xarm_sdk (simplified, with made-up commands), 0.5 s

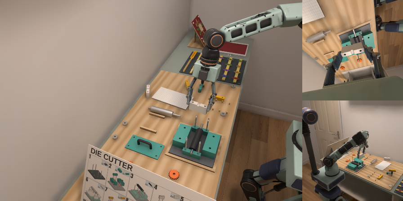R 472 -27 1030, 3 24 -97, -100 8 -1, 79. Base. Camera 338 681 1657, 35 -67 -65, -90 -43 -4
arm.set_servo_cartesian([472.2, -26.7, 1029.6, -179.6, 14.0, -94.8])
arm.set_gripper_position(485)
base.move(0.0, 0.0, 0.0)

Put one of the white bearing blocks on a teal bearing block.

arm.set_servo_cartesian([446.8, -27.9, 1009.5, -179.7, 15.2, -89.3])
arm.set_gripper_position(429)
base.move(0.0, -0.1, 0.0)
